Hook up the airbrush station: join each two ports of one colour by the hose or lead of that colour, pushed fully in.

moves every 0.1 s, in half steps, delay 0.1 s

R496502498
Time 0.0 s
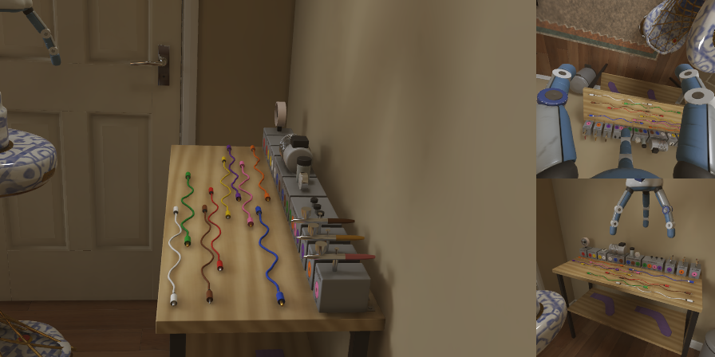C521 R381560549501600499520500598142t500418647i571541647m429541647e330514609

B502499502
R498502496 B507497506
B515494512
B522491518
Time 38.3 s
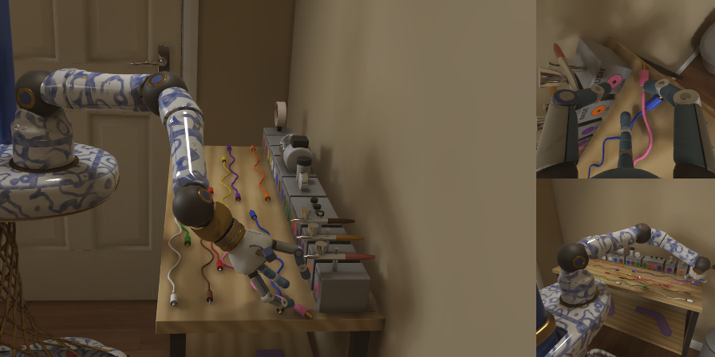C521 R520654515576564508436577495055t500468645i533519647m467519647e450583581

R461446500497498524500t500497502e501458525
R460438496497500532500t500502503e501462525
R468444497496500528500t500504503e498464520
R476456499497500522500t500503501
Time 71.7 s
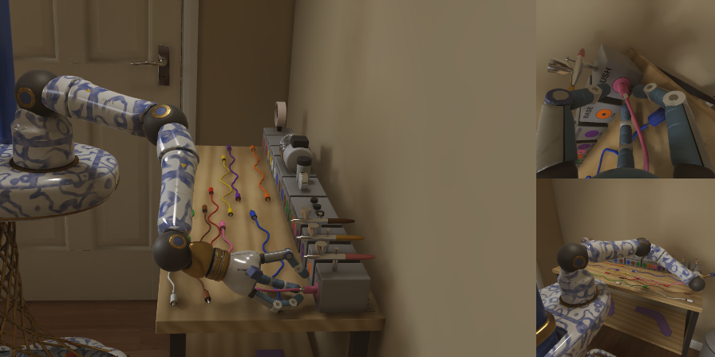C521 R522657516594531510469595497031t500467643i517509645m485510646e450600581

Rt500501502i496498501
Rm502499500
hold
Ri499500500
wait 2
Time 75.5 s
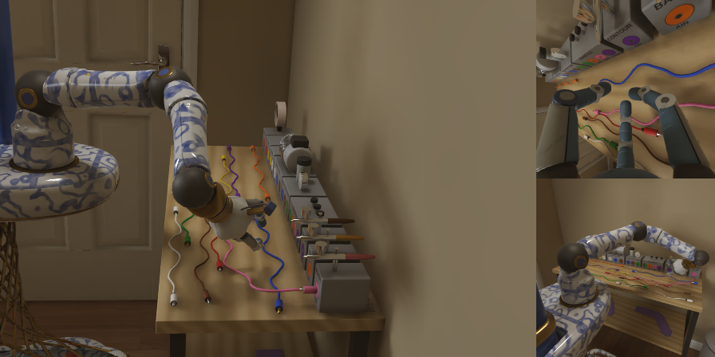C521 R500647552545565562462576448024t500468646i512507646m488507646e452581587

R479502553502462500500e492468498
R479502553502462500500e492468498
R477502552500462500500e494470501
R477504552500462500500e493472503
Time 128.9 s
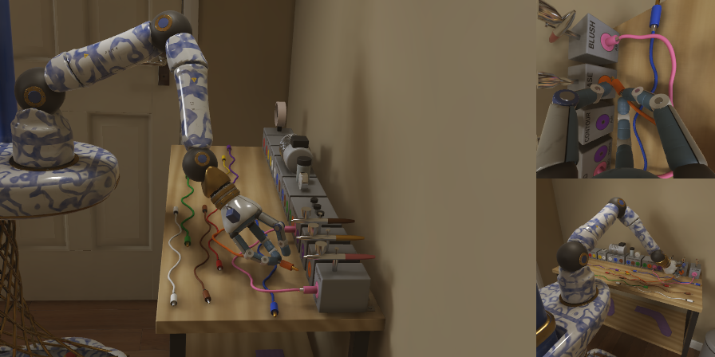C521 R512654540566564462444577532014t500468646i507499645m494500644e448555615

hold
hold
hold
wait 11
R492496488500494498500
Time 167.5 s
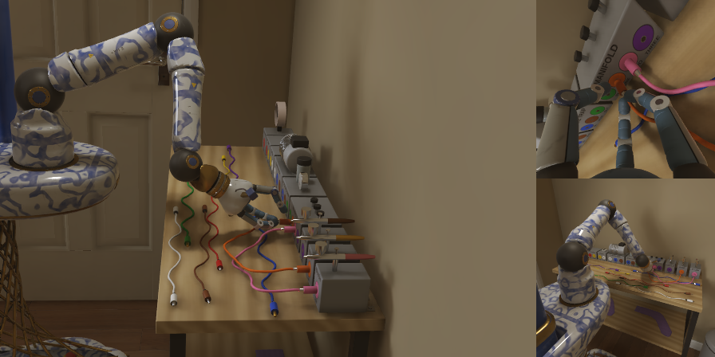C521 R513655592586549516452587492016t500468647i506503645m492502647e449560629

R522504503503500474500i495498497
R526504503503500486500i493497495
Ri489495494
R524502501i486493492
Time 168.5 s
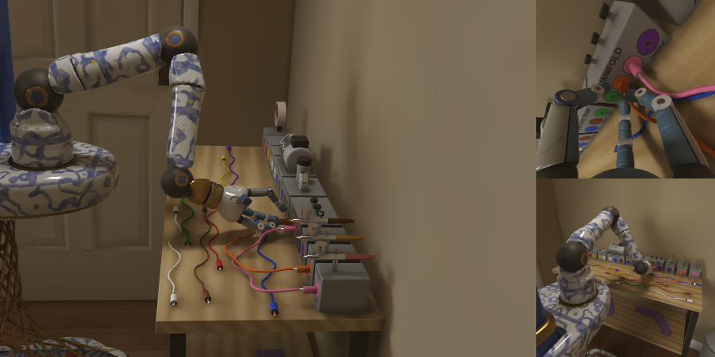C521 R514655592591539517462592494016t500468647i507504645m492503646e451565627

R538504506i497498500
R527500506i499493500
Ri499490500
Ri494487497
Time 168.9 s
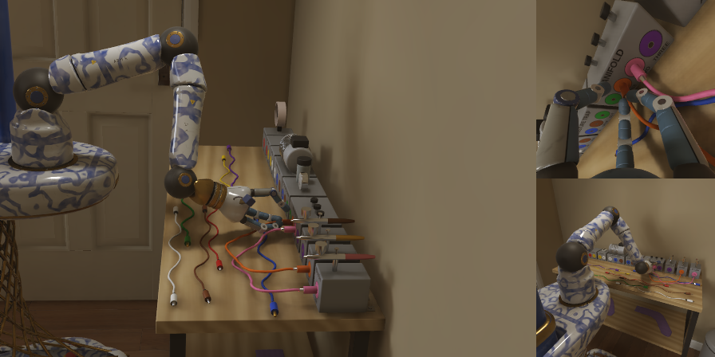C521 R516655593591539517462592494019t500468647i507506646m490504648e451565627

Ri491485496
R524502503i489486494
hold
R523500505
R516500503
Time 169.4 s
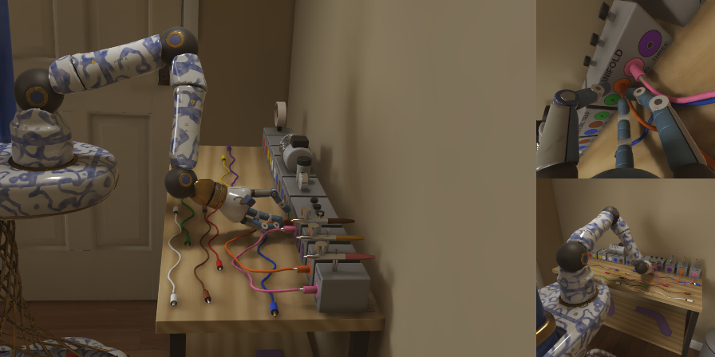C521 R516656592591539516462592494019t500468647i508503648m489503648e451565627

R505502503
R500502502
R496502501
R496500499i489490493m514498493
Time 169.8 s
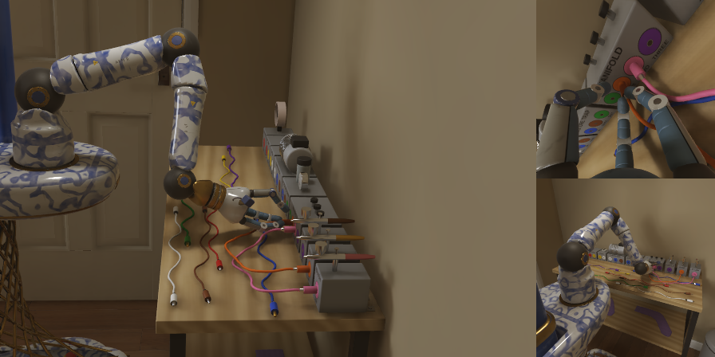C521 R515656593591538517462592494018t500468647i510501649m492501648e452566627

Rm512499494
Ri488491493m512500495
hold
Ri502501500m495503500
Ri504502500m490506500
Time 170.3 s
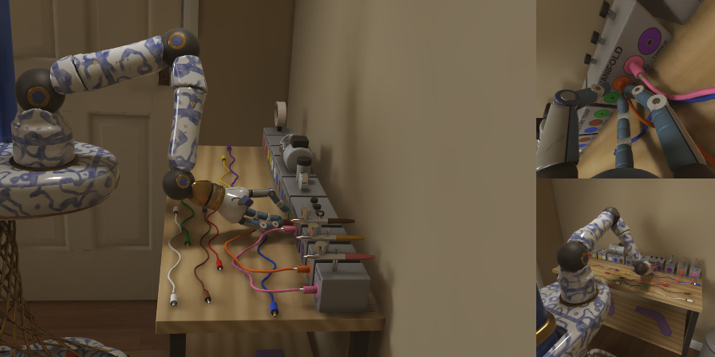C521 R515656593591538517463593494018t500468647i510500649m492500647e452566627

Ri505503500m490506500
Ri503503500m494504500
Ri500504499m501502500
Ri498504499m504501500
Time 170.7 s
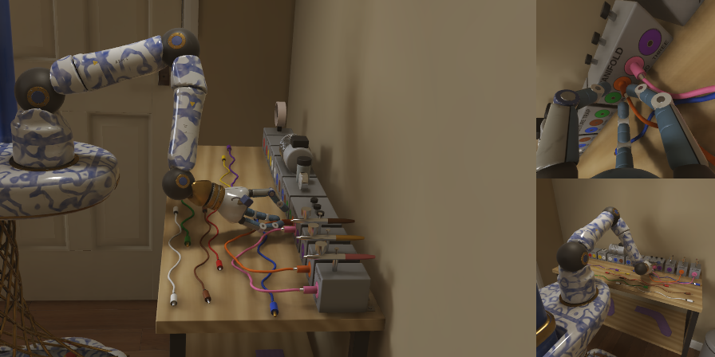C521 R515656593591537517463593494027t500468647i514502648m483506647e452566627

Rm505500500
Ri499503499
Rm502500499
hold
hold
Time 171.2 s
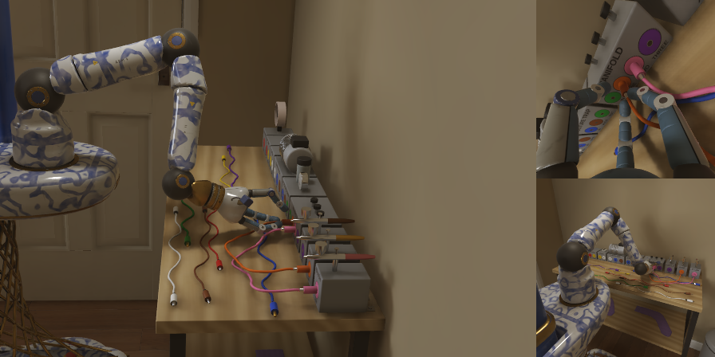C521 R515656593591537517463593494023t500468647i511506646m489506646e452566627

hold
R498500500498502512500
R496496501495506523500
R495492503496508530500
R496490501495508532500
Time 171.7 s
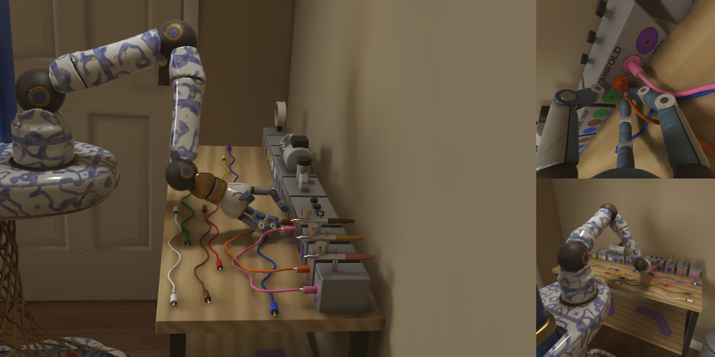C521 R514655593587548514453588493023t500468647i512507647m489506646e450562629

R496492499496508528500
R496494499495506523500
R498496502497504514500
hold
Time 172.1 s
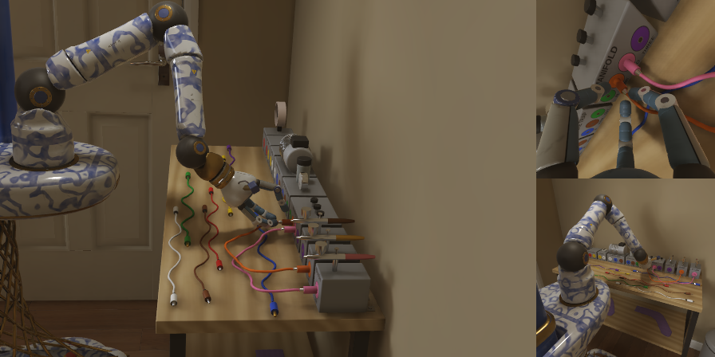C521 R513654593577563508437577494023t500468647i512507647m489506646e444552633

R500502500
hold
hold
R488482508500502500500
R476464517500506500500
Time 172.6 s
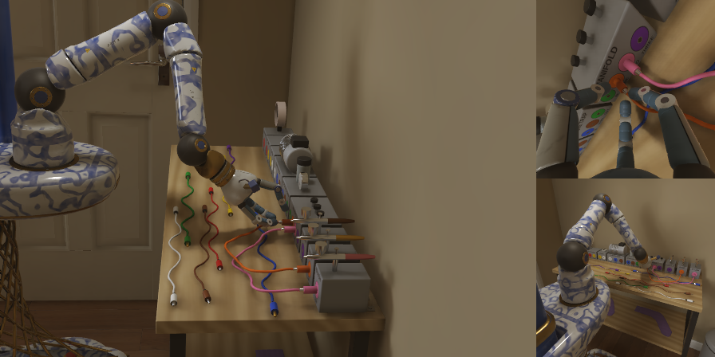C521 R513653593576564507436577494023t500468647i512507647m489506646e443551633

R472468535500518500500
R477484552500530502500
R481494561500534502500
R481500559498536500500
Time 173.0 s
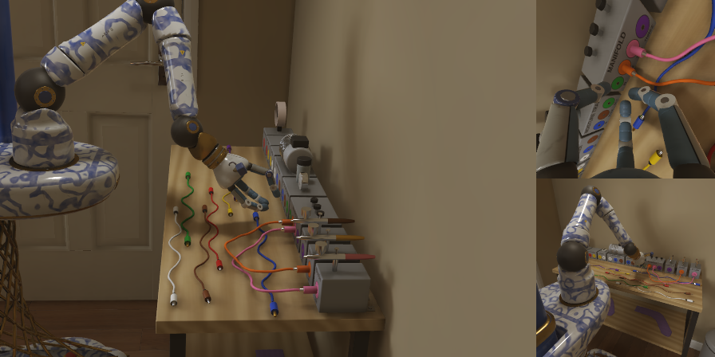C521 R508647601576564495436576504023t500468647i512507647m489506646e434543642

R481502559498538500500
R483504562498538500500
R484502558498536500500
R486504558498536500500
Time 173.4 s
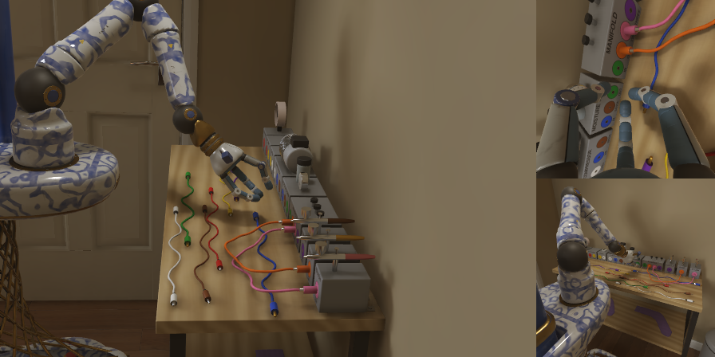C521 R503647614572564475439577521023t500468647i512507647m488506646e422544662

R485502560498538500500
R485502562498538500500
R485502560500538500500
R487502561500538500500
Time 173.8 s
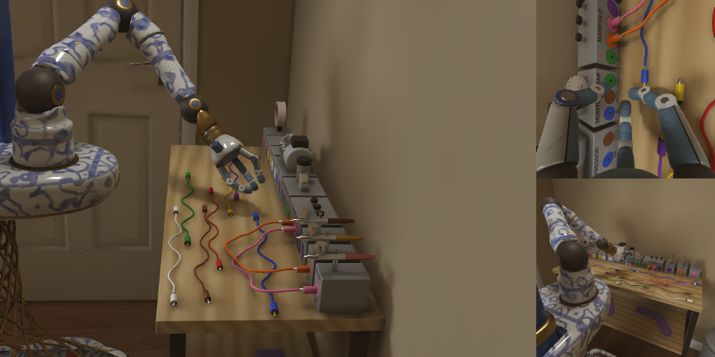C521 R500647626563564456447576537023t500468647i512507647m488506646e406554682

R487500561498536500500
R488502559498536500500
R488502557498536500500
R486502558498536500500e486560517
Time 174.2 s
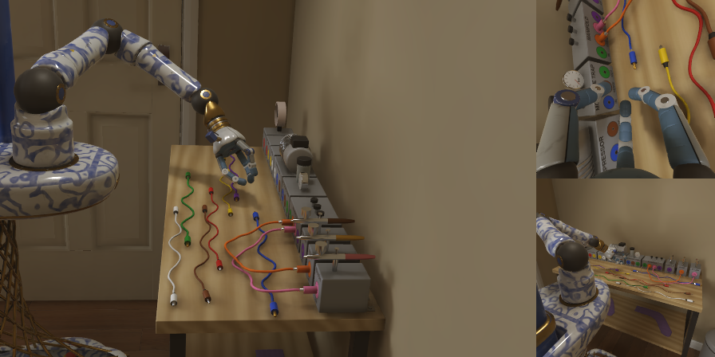C521 R496647639549564441460576550023t500468647i512507647m488506646e394571693

R486502558500536500500e500552510
R486506556500538500500e516538501
R486510554500538502500e528532496
R486512554500536502500
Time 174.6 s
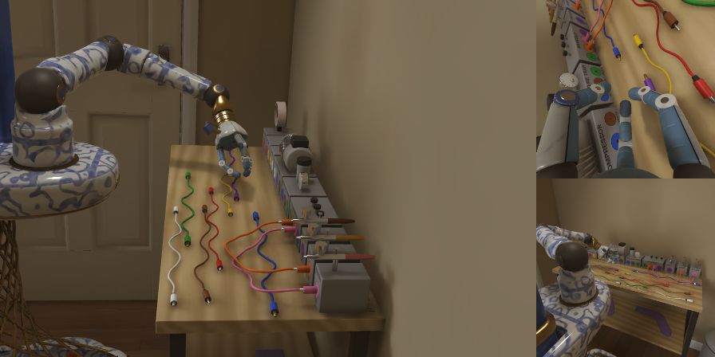C521 R492647652531564430475577559023t500468647i512507647m488506646e394583696

R487516552500536500500
R488518548500534500500
R489518541502528500500
R491518531502518500500
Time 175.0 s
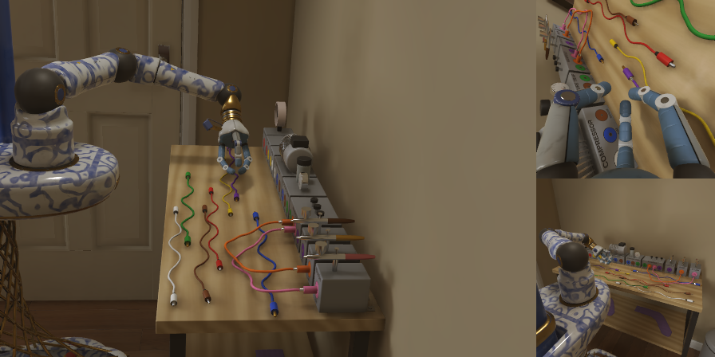C521 R488651664513564424490577563023t500468647i512507647m488506646e402591694

R496512518502510502500
hold
hold
hold
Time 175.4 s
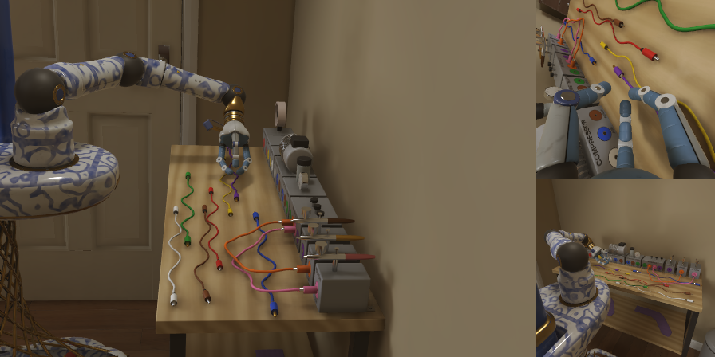C521 R487652667507564424494577564023t500468647i512507647m488506646e407593692

R503506476500502500500
R504512452500504500500
R505514440500504500500e498500502
R505516440500504500500
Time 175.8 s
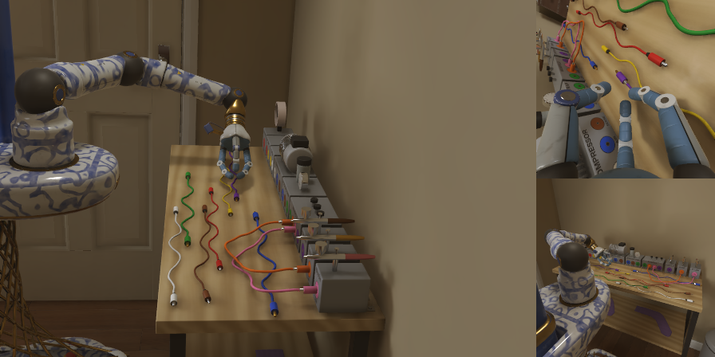C521 R488654660506564424495576564023t500468647i512507647m488506646e407592692

R504520444500504498500
R504524452500504500500
R502526472500504500500
R502526490
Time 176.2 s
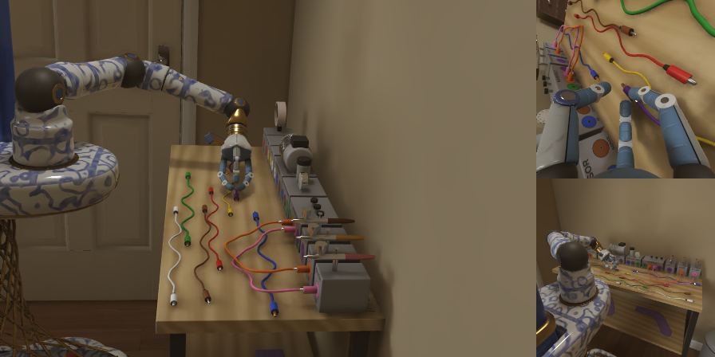C521 R489658649503564424497576564023t500468647i512507647m488506646e408594691

R512516501500494500500
R522506503500486500500
R526504502500482500500i500501500
R526502502500482500500i500502500
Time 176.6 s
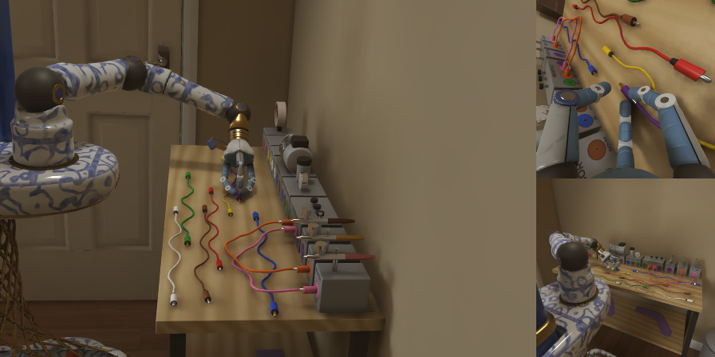C521 R492660649508564424493577564023t500468647i512506646m488506646e410595690

R516500510
R503498517i499504501e493498503
R496502520e489502504
R496508518i500499500
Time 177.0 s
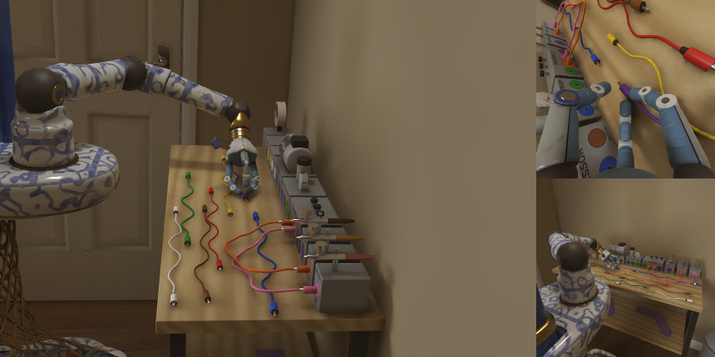C521 R494660651512564425489577564024t500468647i512509647m488506646e410595690

R499512516
R499514512
R499512506
R500508502
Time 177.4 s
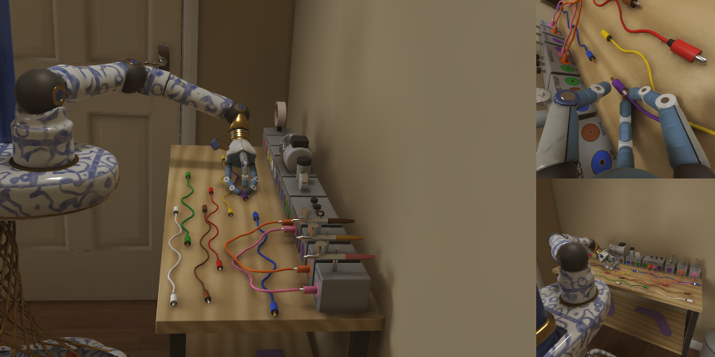C521 R494662655512564424489577563024t500468647i512507647m488506646e409597690

R500506500
Ri499502500m500502501
Ri499504501m500503502
Ri499506501m499505502
Ri490500498m509499498
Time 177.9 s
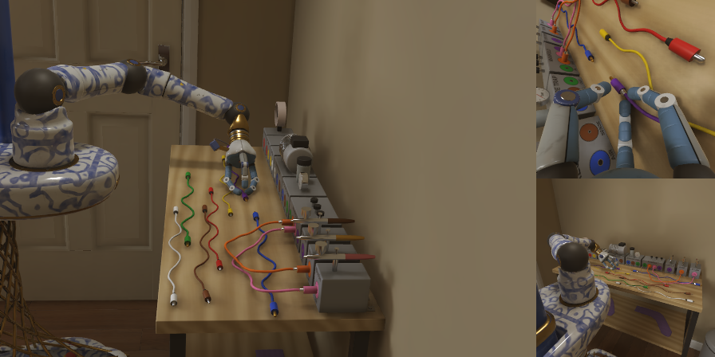C521 R494662655512564424489577563023t500468647i512505646m489505647e409598690

Ri484496495m515496495
Ri484496495m515496495
Ri483495493m514496495
Ri480494489
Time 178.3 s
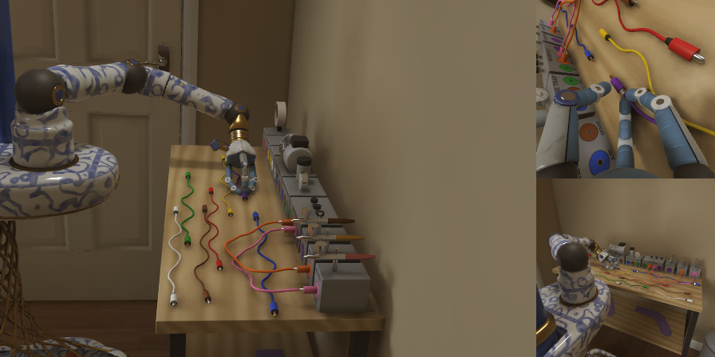C521 R494663655512564424489577563017t500468647i507504647m492504647e409598690

Ri479494486m515497494
Ri488497492
Ri494499495
Ri495500496
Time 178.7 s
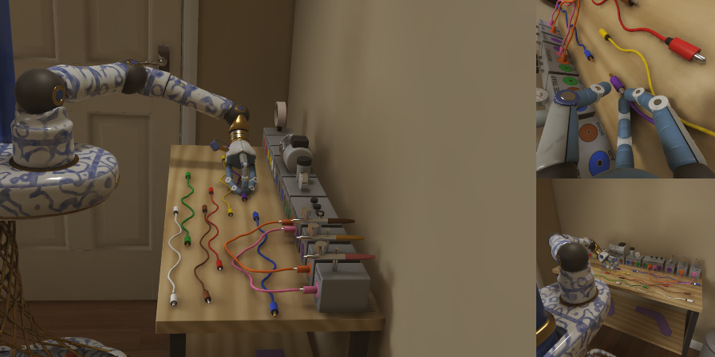C521 R494663655512564424489577564016t500468647i507502647m493502647e410598690

Ri494500497
Ri493500497
Ri493500497
hold
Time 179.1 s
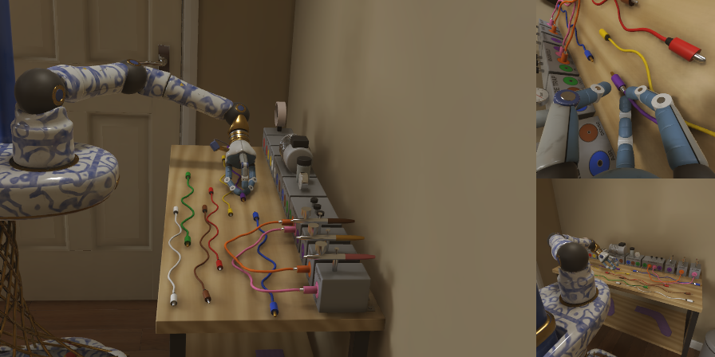C521 R494663655512564424489577563016t500468647i511502647m495502647e410598690

R500500500
R500484500
R500470500
R500466500
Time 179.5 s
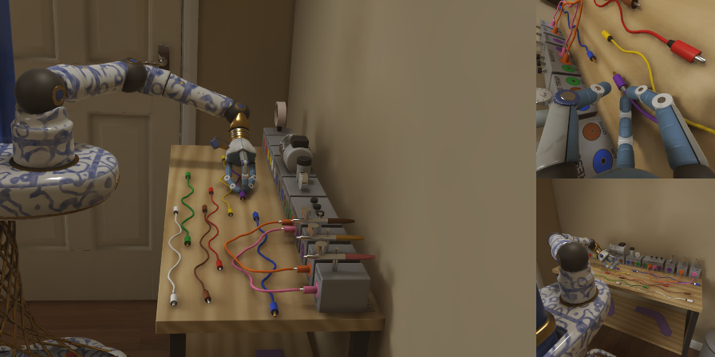C521 R494660655512564424489577563016t500468647i511503647m496502647e409597691

R500470500
R500482500
hold
hold
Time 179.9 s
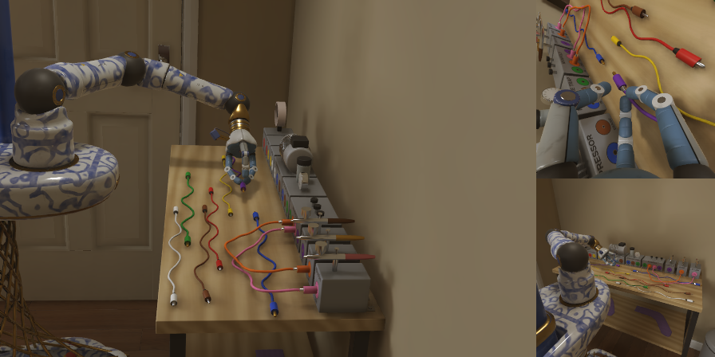C521 R494655655512565425489576564016t500468647i511503647m496502647e408592691

hold
hold
hold
hold
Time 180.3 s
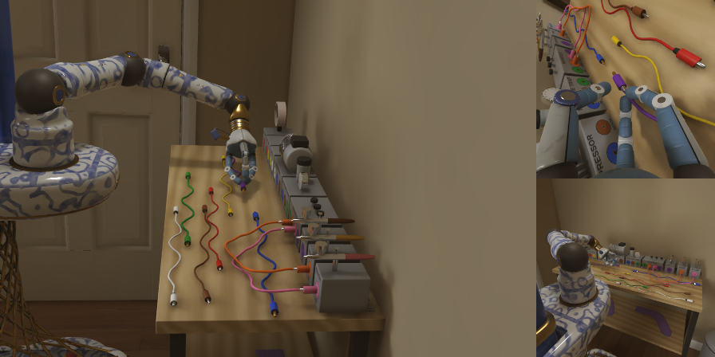C521 R494655655512564424489577563016t500468647i511503647m496502647e409593691

R502484482496494499500
R504468464494488499500e475484511
R501470449492480498500
R501478437490470498500
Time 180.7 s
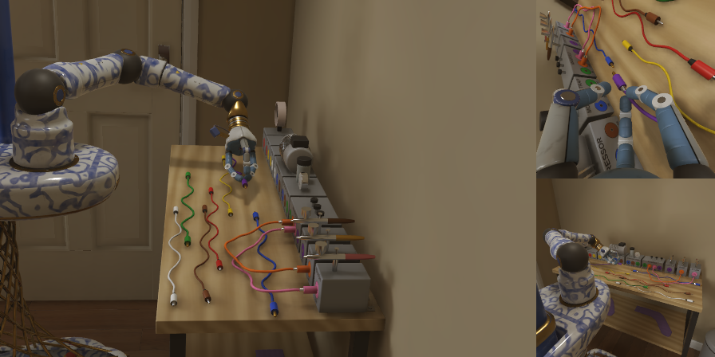C521 R495650649518562424486578561016t500468647i511503647m496502647e406591692

R503488427493464496500
R504496423497464497500e463472511
R502502423498464500500e479466504
R503504421498462500500e495448495
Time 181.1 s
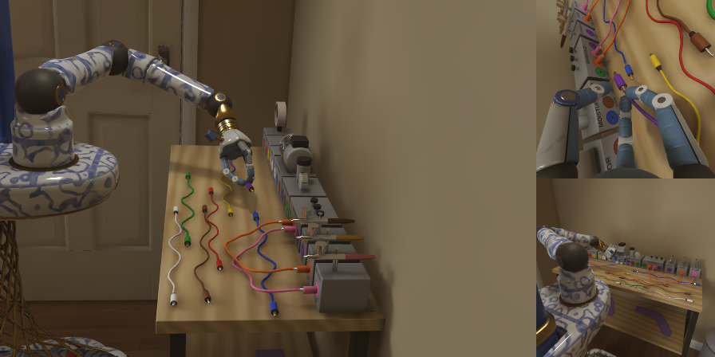C521 R496647634538559428473581552016t500468647i511503647m496502647e398586695

R503506421498462500500
R503506421498464500500
R503506421500464500500
R504506421500462500500
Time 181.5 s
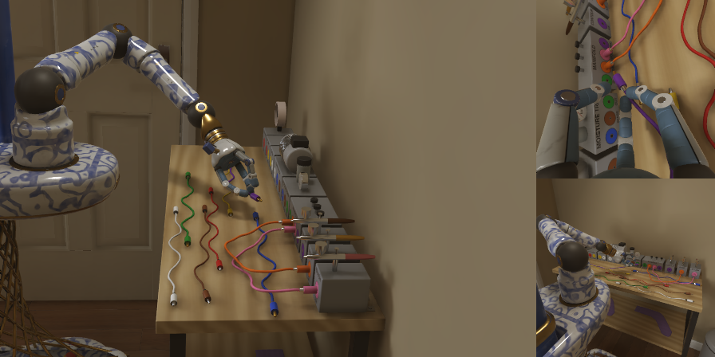C521 R498648617556558440460582542016t500468647i511503647m496502647e401574692

R504506421500462498500
R504506421502462498500
R506506424502464498500
R508504424502464498500
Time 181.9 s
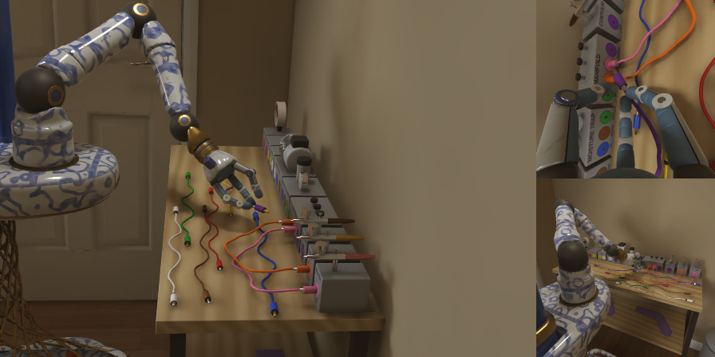C521 R499648600570557458451582529017t500468647i511503647m496502647e419557675

R506504422502462500500
R507504420502462500500
R507506418502462498500
R507506418502462498500
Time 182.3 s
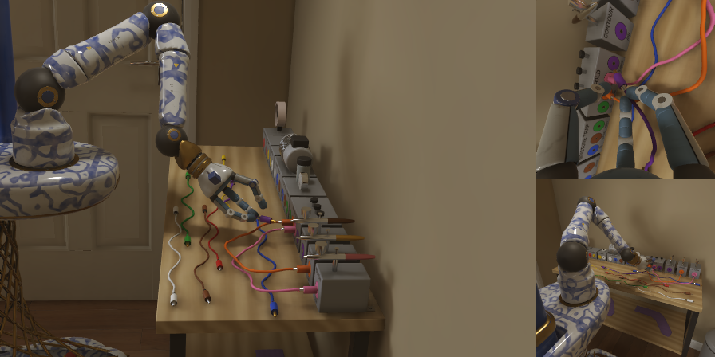C521 R501649583579557478445582515017t500468647i511503647m496502647e437553653

R510506416502464500500
R512510417500464500500
R515518419500464502500
R518524426501468504500
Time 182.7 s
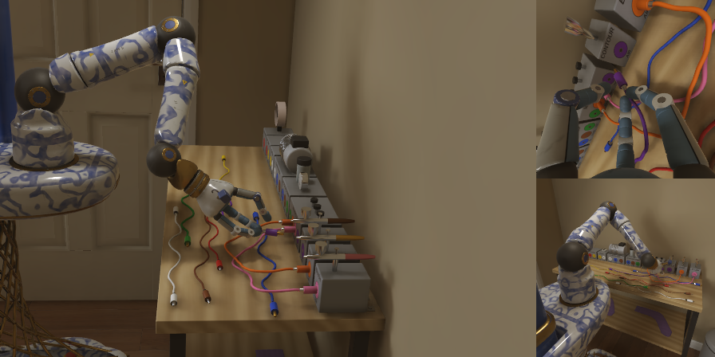C521 R503651566582557501443582500017t500468647i511503647m496502647e449559629

R525526448501478504500
R531522472500488500500
R521514488
hold
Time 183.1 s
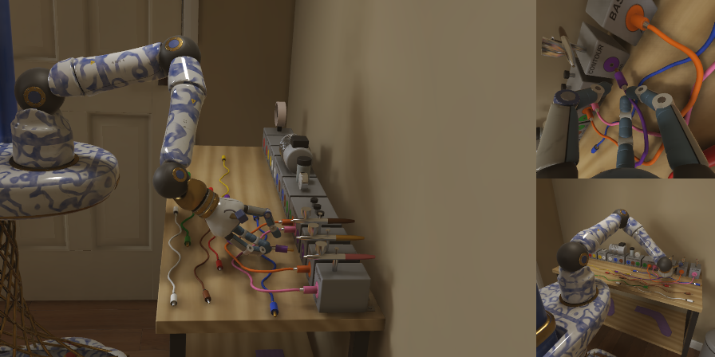C521 R508655557580558513442581491017t500468647i511503647m496502647e453568613

R500502498500500500500
hold
R500502500
hold
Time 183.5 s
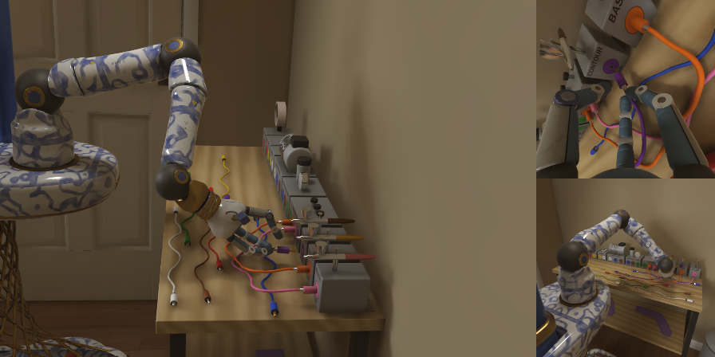C521 R509655557580558513442581491017t500468647i511503647m496502647e454569613

hold
hold
hold
R509500504
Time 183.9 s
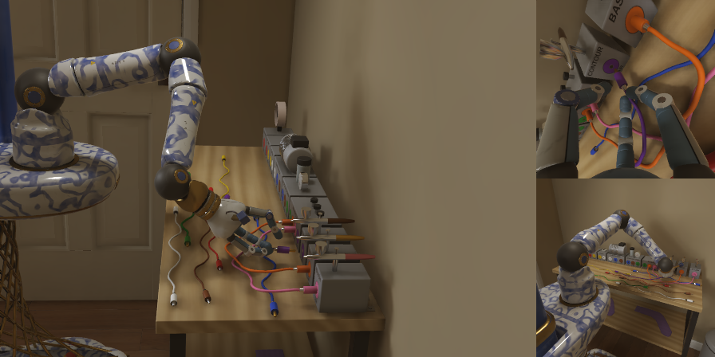C521 R509655557580558513442581491017t500468647i511503647m496502647e454569613

R519498508
R519502506
R511506504
R505508503
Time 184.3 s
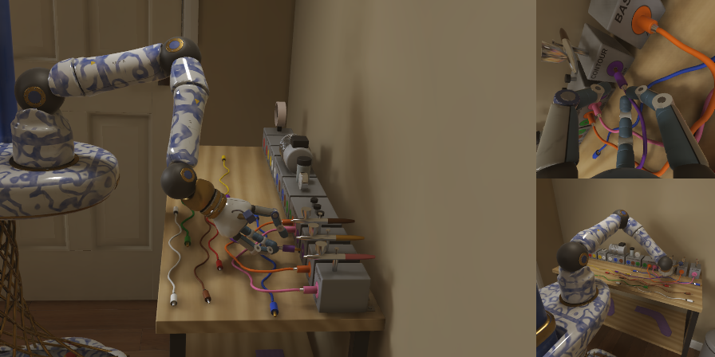C521 R512655558580558513442581491017t500468647i511503647m496502647e454569614

R505506503
R505506503
R505508503
R506504501500498500500
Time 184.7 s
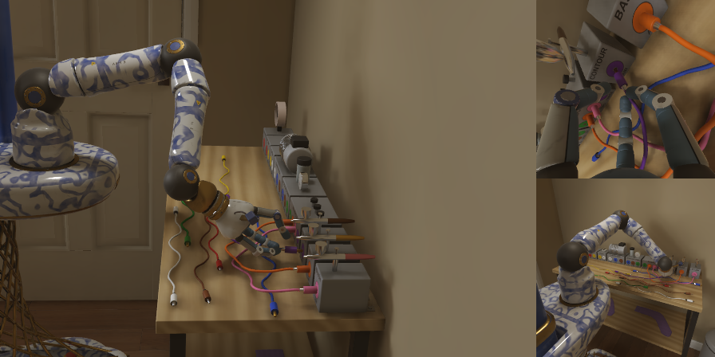C521 R513656559580558513442581491017t500468647i511503647m496502647e454570614

R507500497500494500500
R506500493500488500500
R506500489500484502500
R506500489500484502500
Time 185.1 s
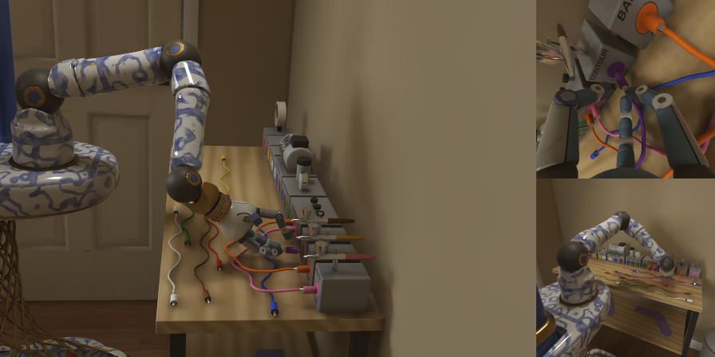C521 R514656558579559518442581488017t500468647i511503647m496503647e454571612

R506500489500486500500
R507500495500490500500
R504502499
hold
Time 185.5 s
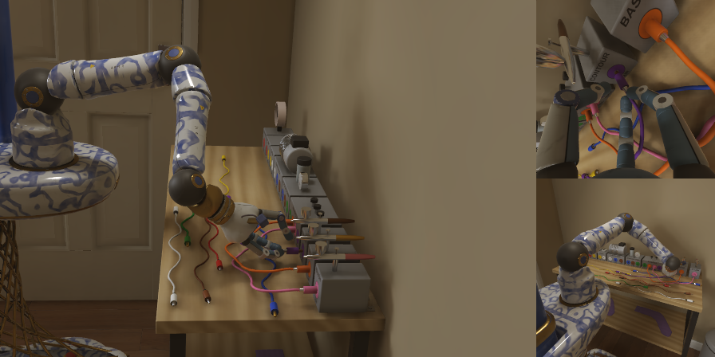C521 R514656557576560524443580483017t500468647i511504647m496504647e454572608

hold
R508502502506500483500
R512504501509500469500
R516506499509500467500
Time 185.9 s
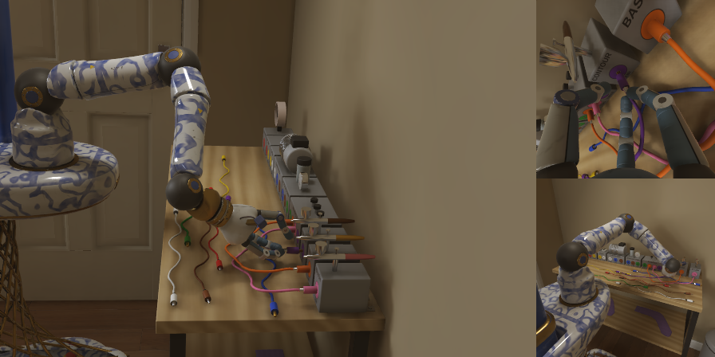C521 R515655557581553525449585485017t500468647i511504647m496504647e454573606

R518506504510500471500
R518502504506500481500i489497496
R520502504i487497495
R519502506
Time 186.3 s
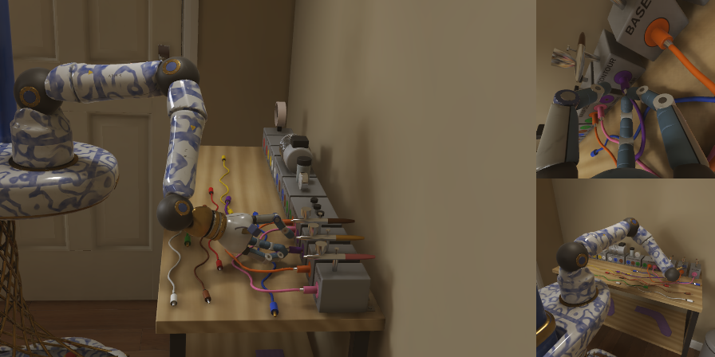C521 R516656556588539527463592489017t500468647i511505647m496504647e455578600

Rm512495495
Rm513495495
Rm514495494
Rm514495494
